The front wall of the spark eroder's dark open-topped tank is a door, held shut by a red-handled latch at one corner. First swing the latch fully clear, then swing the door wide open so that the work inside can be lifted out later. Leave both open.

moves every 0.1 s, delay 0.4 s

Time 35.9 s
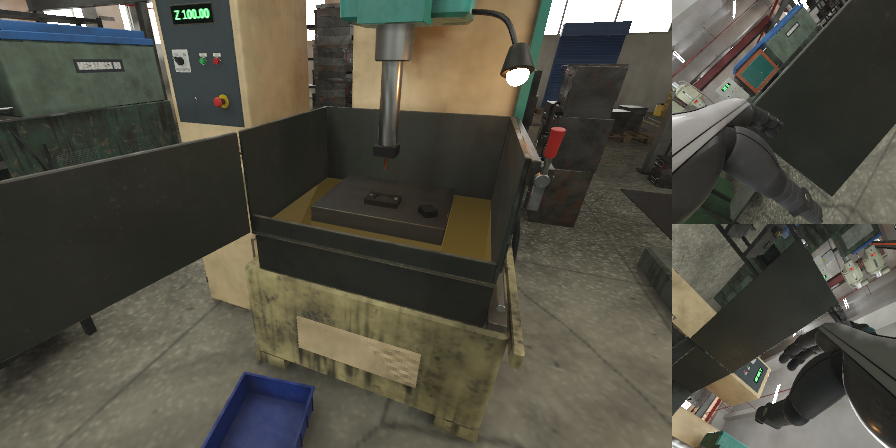C527 R449596289530482594405495530069t515505625i521589626m504589625e519606270 L344563324476594525563534431096t515512623i521394624m504394626e373527221 E478527

hold
hold
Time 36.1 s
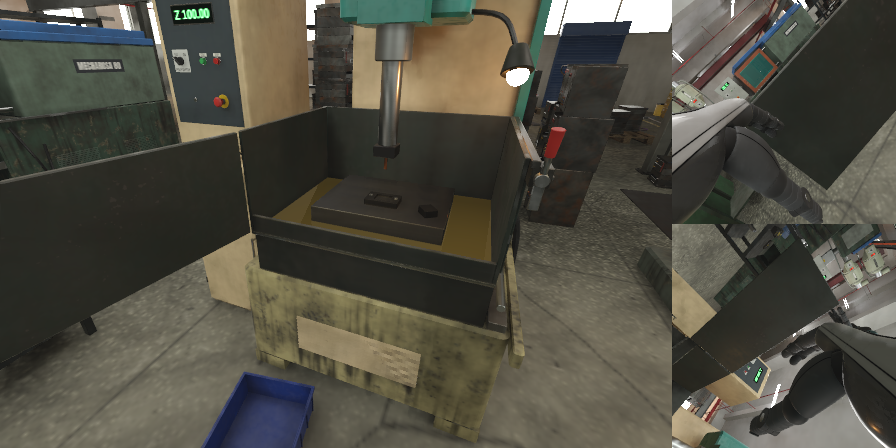C527 R449596289530482594405495530090t515495625i521600626m504600625e520606270 L348563322477594523564533430096t515512623i521394624m504394626e373526219 E478527

hold
hold
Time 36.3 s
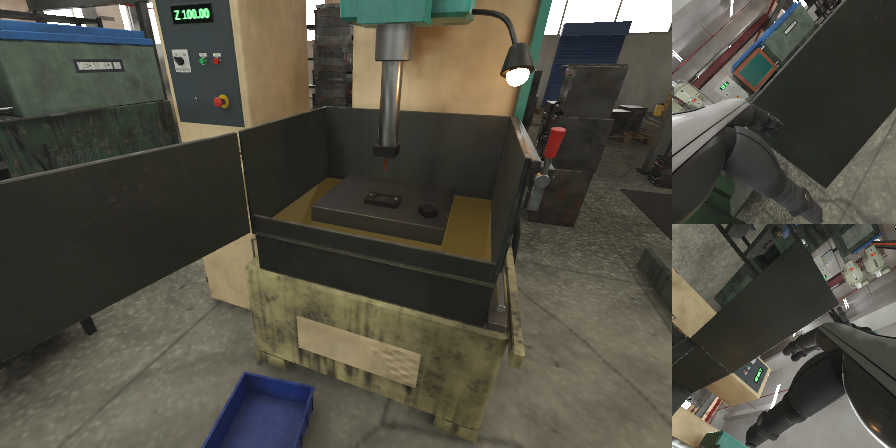C527 R449596289530482594405495530096t515488623i521604625m504606625e520606270 L349563321477595523564533430096t515512623i521394624m504394626e373526219 E478527

hold
hold
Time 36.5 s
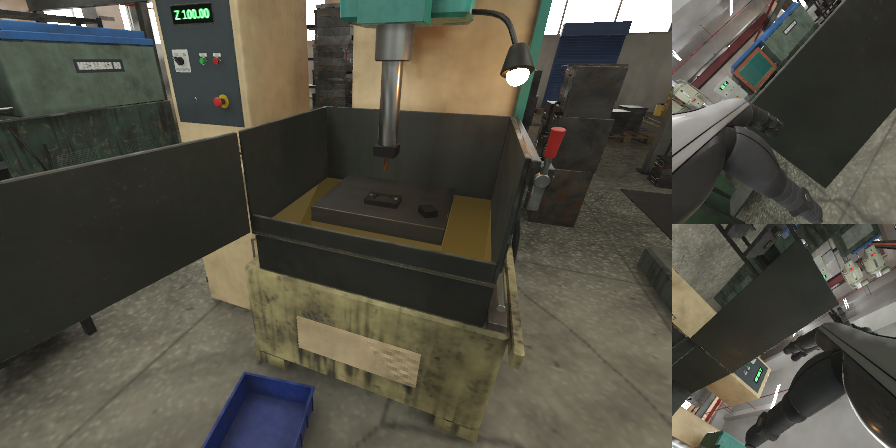C527 R449596289530482594405495530096t515488623i521605625m504606625e520606270 L349563321477595523564532430096t515512623i521394624m504394626e373526220 E478527

hold
hold
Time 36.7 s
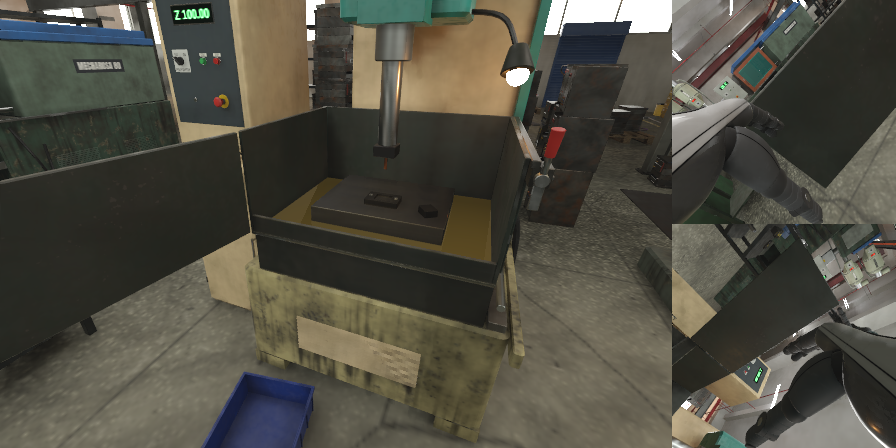C527 R449596289530482594405495530096t515488623i521604625m504606625e520606270 L349563322477595523564532430096t515512623i521394624m504394626e373526220 E478527

hold
hold
